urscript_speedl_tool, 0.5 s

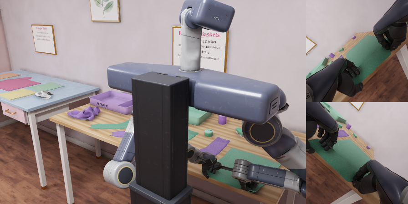R 374 731 1007, 12 97 21, 47 -24 85, 0, tips 14 40 124, 20 54 126, 4 56 125, -13 49 122, -27 50 109. L 246 726 1099, 17 97 16, -74 23 -63, 24, tips 15 -27 124, 21 -66 125, 4 -67 125, -12 -67 122, -27 -68 109. Base. Camera 751, -1 32 95, 100 2 0

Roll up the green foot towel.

speedl(in_tool([0.000, 0.000, 0.000, 0.00, 0.00, 0.00]), a=5) # right
rq_move(255) # right
set_thumb([0.000, 0.000, 0.000]) # right
set_index([0.000, 0.000, 0.000]) # right
set_middle([0.000, 0.000, 0.000]) # right
set_ring([0.000, 0.000, 0.000]) # right
set_little([0.000, 0.000, 0.000]) # right
speedl(in_tool([0.000, 0.000, 0.007, 0.00, 0.00, 0.00]), a=5) # left
rq_move(191) # left
set_thumb([0.000, 0.000, 0.000]) # left
set_index([0.000, 0.000, 0.000]) # left
set_middle([0.000, 0.000, 0.000]) # left
set_ring([0.000, 0.000, 0.000]) # left
set_little([0.000, 0.000, 0.000]) # left
set_base([0.000, 0.000, 0.000])
